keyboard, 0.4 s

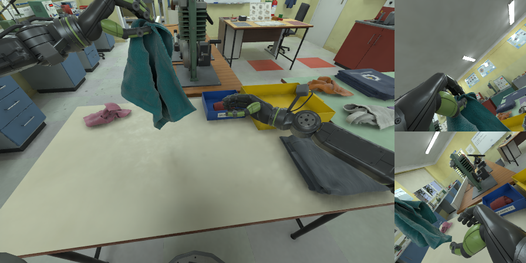R 103 298 425, -99 15 0, 0 0 100, 52, tips 15 13 124, 21 80 125, 4 81 125, -13 81 122, -28 85 109. L -122 75 444, 84 38 40, -34 93 -16, 4, tips 19 -41 122, 21 -60 125, 4 -60 125, -13 -55 121, -28 -57 109. Base. Head 8 44. Camera 530, 0 70 72, 100 0 0

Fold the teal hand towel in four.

R> a45 r1 q3 j1 x12 thumb 0 4 0 index 0 -4 0 middle 0 -3 0 ring 0 -5 0 little 0 -5 0 L> x4
